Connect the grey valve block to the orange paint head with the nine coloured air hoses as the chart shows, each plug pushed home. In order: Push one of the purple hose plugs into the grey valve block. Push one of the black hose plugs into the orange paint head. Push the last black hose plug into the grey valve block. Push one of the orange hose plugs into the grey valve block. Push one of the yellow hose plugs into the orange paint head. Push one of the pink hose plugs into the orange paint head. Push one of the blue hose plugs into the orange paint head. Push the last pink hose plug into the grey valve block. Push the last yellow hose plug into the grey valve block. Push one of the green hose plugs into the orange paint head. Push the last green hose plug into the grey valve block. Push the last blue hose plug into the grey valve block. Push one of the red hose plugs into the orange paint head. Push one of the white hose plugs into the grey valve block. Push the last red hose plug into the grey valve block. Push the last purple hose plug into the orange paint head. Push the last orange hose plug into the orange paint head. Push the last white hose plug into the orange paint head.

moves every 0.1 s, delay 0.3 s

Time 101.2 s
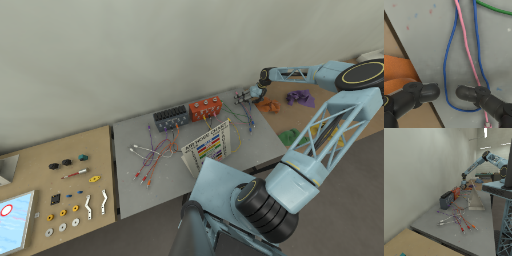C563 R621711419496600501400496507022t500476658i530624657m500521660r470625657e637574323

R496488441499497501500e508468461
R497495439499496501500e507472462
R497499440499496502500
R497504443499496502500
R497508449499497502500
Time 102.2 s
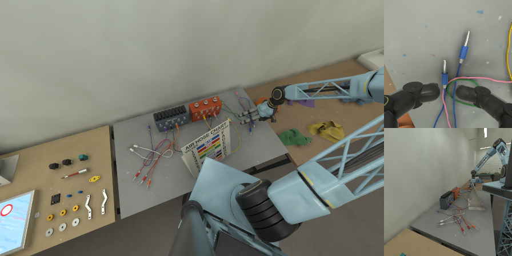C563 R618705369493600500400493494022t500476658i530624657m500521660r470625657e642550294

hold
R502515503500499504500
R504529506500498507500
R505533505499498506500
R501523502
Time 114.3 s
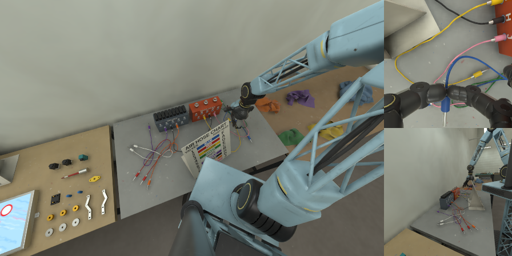C563 R564680358495600501481498598000t500485657i530595676m500508660r470598675e583515292

R476490507498460503500e517509510
R473496505498459502500e513512516
R469501504498459501500e509514522
R463508502497460501500e505518530
R460514502497460501500e500521537
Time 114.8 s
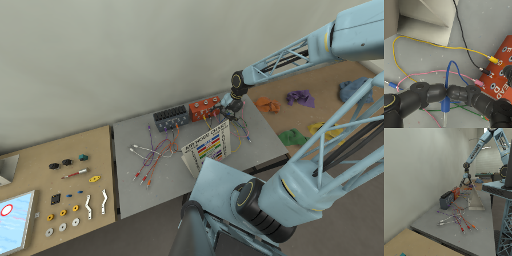C563 R551673361493600493420499560000t500485657i530594676m500508660r470598675e589518296

R457524500498460500500e494526543
R455532500499461500500e487529547
R459544498501466500500e481533549
R466552499503472501500
R479555499503481501500
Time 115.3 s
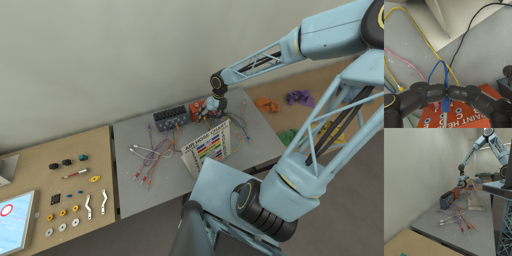C563 R530682361501599487400500492000t500485657i530594676m500508660r470598675e588530315

R490553499503489501500
R497543499503495501500
R500531499
R501516500502500501500
hold
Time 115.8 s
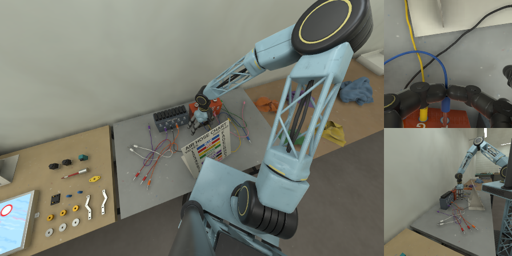C563 R520709361504599491408500461000t500485657i530594676m500509660r470598675e578547335

hold
hold
R500500500500500500500
hold
R500500502
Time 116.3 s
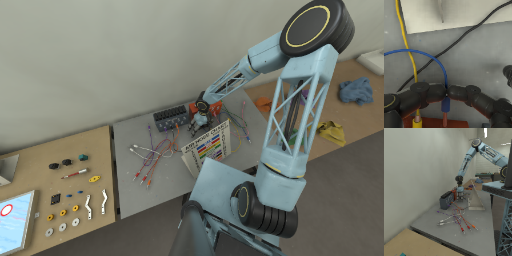C563 R520713361503600492408500461000t500485657i530594676m500509660r470598675e576548337

R499500506500500499500
R498500509
R498500509
R498500507501500500500
R498499506502499500500
R496497506505496502500
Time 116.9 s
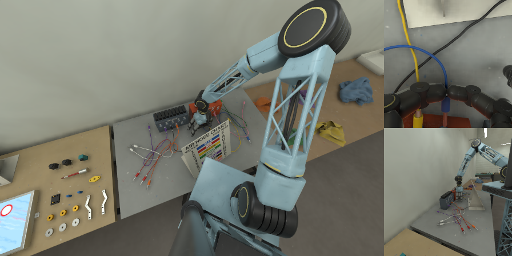C563 R519713364504600492408501461000t500485657i530594676m500509660r470598675e576550338

R495496506509492504500
R496496505511489506500
R496497506512488507500
R497498508511490507500e491487489
R495498510508492505500
